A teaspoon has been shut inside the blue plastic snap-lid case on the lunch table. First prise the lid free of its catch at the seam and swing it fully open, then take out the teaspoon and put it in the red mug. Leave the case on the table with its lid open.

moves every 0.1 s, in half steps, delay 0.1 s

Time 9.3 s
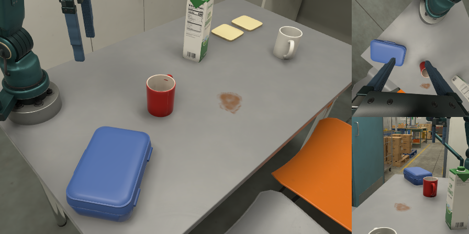C543 R460587387500600500503500600080

hold
R496512491
R490530475499504497500
R480554455500506493500
R474574439499510490500
R468588426499510490500
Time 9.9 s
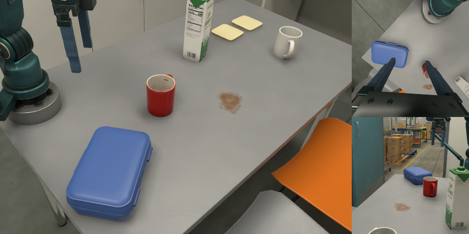C543 R457594381503600500506499600080

R465594420497512489500
R465598420497512489500
R465600420497512489500
R472602427497510486500
R481604435495508481500
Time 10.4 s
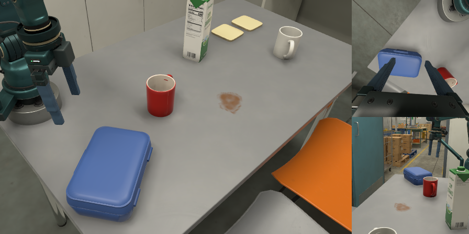C543 R450615365512599499514499599080

R494598452494506475500
R503588469494504475500
R506562483495504481500
hold
R502512497
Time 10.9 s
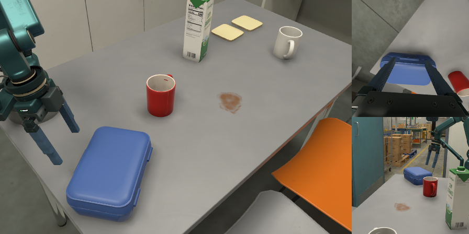C543 R450631358527596496517500599080

R501502498498500499500
hold
hold
R505516499499500497500
R511534497499500495500
R516548496498500492500
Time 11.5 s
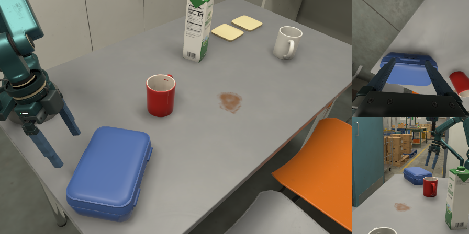C543 R451634357528596495517500599080

R516550496499500490500
R516542496498500492500
R514532497499500495500
R511518497
R505508499
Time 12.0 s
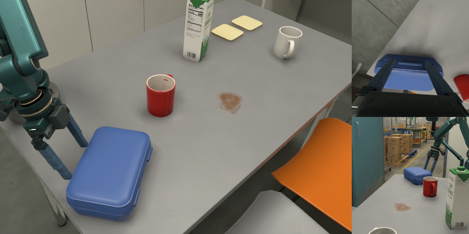C543 R454642357533594494517500599080

hold
hold
R500500500501500498486
hold
hold
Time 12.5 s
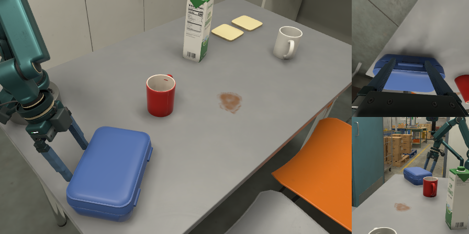C543 R454642357534594494517500599069

R500500500500500500500
hold
R500500500500500500496
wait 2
R504476500
R507454500
R508448498
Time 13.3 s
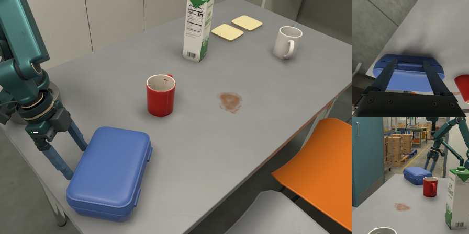C543 R455640357534594494517500599070

R505462499
R504480500
hold
hold
R500498500
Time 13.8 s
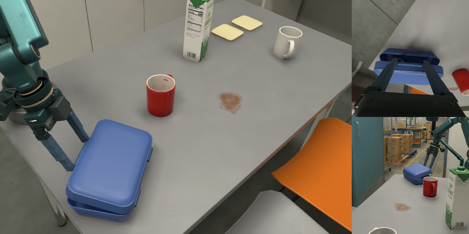C543 R456634357533594494517500599070

hold
hold
R508476498500500500508
R519450495
R535426493
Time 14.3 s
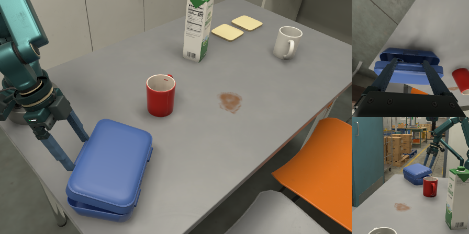C543 R456632356533594494517500599070

R549416492
R562414491
R573420488
R583432487500500500500
R591444485
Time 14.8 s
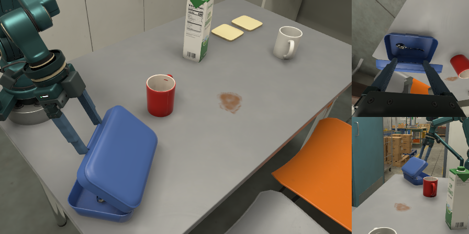C543 R470614354533594494517500599070

R591458485501500503500
R587470485501500505500
R578480487500500507500
R570488489501500505500
R555494491501500503510
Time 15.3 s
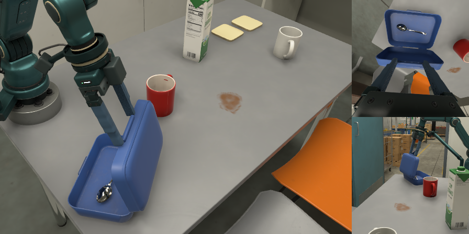C543 R487607351528596495517500599070

hold
R514498497500500500500
hold
R497496501
R487488502
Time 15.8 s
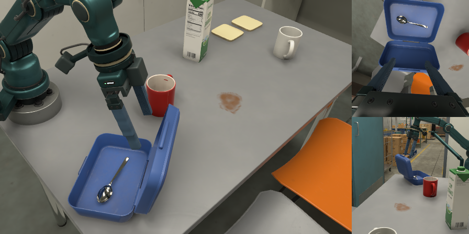C543 R491607351527596495517500599080

R482484503
hold
hold
hold
hold
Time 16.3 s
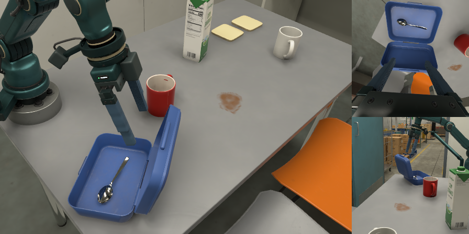C543 R488605351528596495517500599080

R488506504497488505500
R478514510494474510460
R473524517489454519460
R475530522484440526461
R480536525481430531500
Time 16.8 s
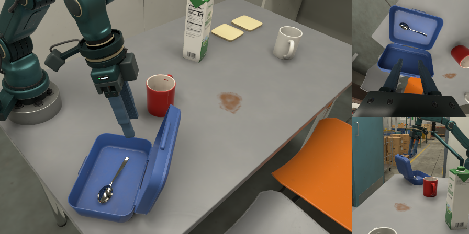C543 R484609354518598495489507599030

R483538525480424532500
R483538525480422532500
R481538524480422532500
R481540524480424532500
R483540525480424532500
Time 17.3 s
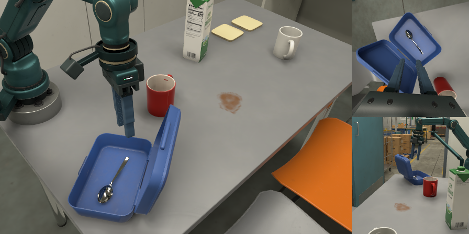C543 R481617359500599485436511576030

R483544525480424532500
R484550523481426531500
R485570521482432529500
R487586518485444524500
R492590514491462515500
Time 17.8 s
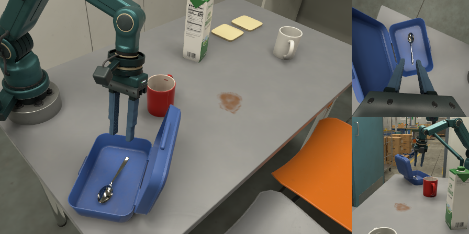C543 R478631363490595469407502536030

R495580509495478509500
R497554505
hold
hold
hold
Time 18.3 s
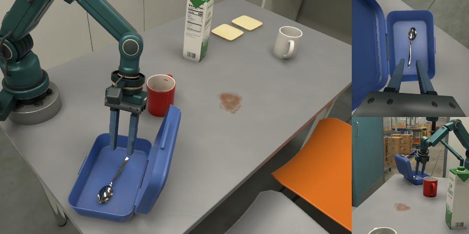C543 R477640364490594467404500530030

hold
R500520500
R502540501500502500500
R501554503
R501554503
R501546503
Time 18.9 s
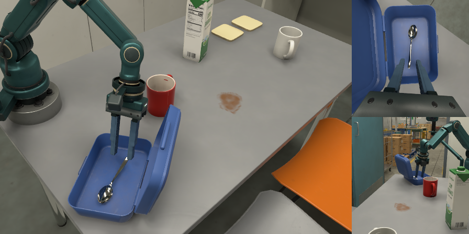C543 R477647364489594467405500530030

R500536500
R500522500
R500510500
hold
R500502500500502500470
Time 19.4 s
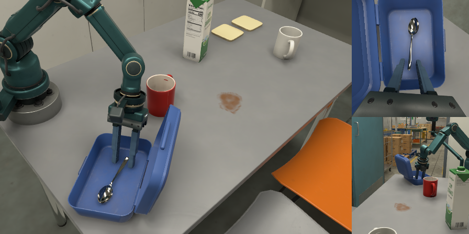C543 R477652364490594467405500530030

hold
hold
hold
hold
hold
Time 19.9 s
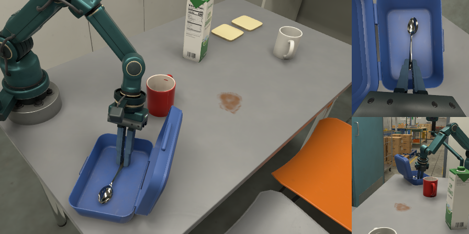C543 R477652365489594467405500531008

R500480500
R500454500
R501422503503500499500
R506402509504502498500
R518394528509506494500
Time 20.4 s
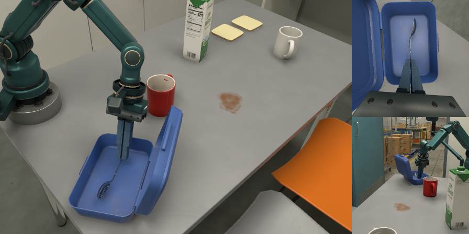C543 R477641365490594468405500532002

R533396550514512488500
R549410577523520481500
R563422597531528477500
R571432611537532471500
R576436617540534468500
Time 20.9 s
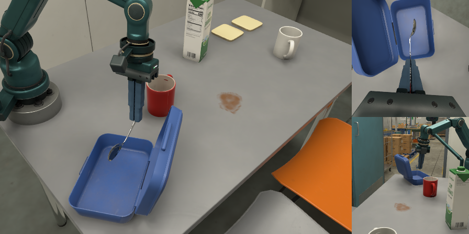C543 R488622380500599485412507546002

R577436620541536467500
R576434621544538466500
R572432621546542463500
R570430623548544459500
R568432623551546459500
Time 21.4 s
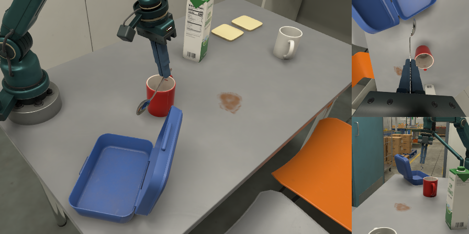C543 R505607408529595514433509574002

R560438621551544459500
R542464596546536463500
R521492565537526466500
R507508530522516479500
hold
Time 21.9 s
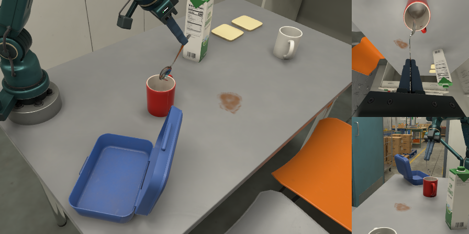C543 R512602424553579530451500587002

R499504502
hold
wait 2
R493526496502500497500
R488552493503500495500
R482572491505500491500
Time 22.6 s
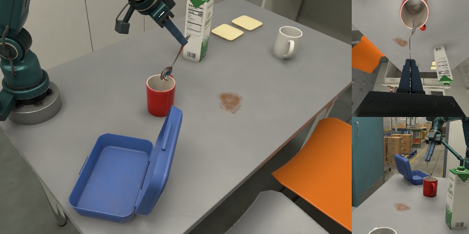C543 R511606424556577531452499588002

R480580490503500490500
R480580488503500490500
R481576489502500492500
R483562490503500495500
R488548493503500495500
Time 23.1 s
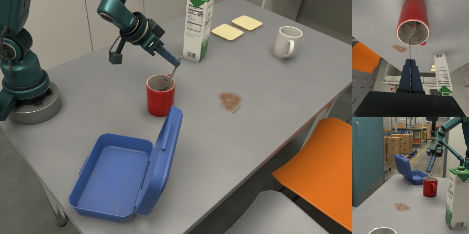C543 R507621422561572533452500588002

R491528495
R497514498
R498504499
hold
hold
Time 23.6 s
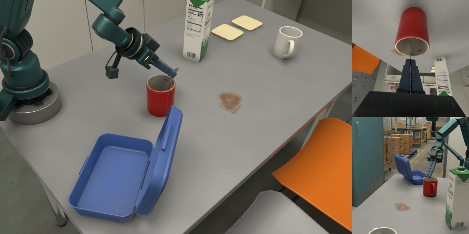C543 R506625421562571534452500588002

hold
R500502500500500500524
hold
hold
hold
R497492498
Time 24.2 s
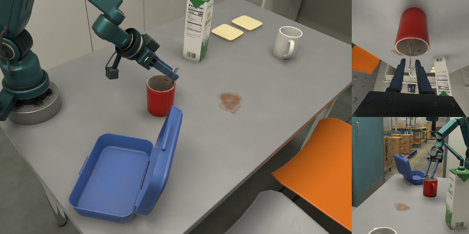C543 R506625421562571534452500588026

R487476494
R480454490500500500540
R475432487500500500540
R473416486500500500537
R473406483
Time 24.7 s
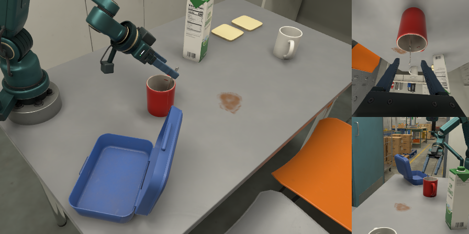C543 R502617420562571534452500588078

R473408483
R476418485
R482440491
R489466495
hold
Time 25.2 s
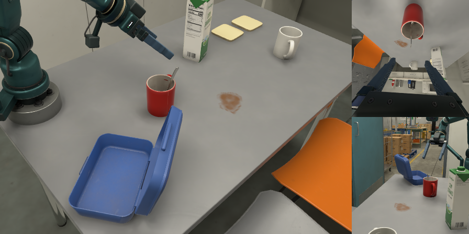C543 R497600417562571534452500588080

hold
hold
hold
hold
hold
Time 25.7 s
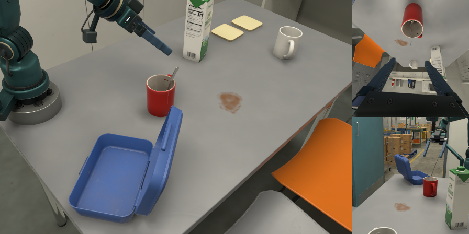C543 R497599417562571534452500588080

hold
hold
hold
hold
hold
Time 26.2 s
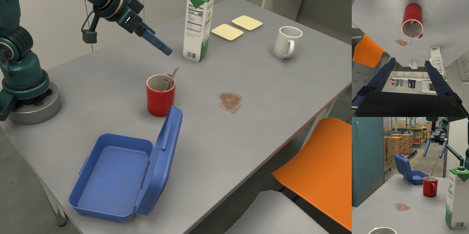C543 R497599417562571534452500588080

done
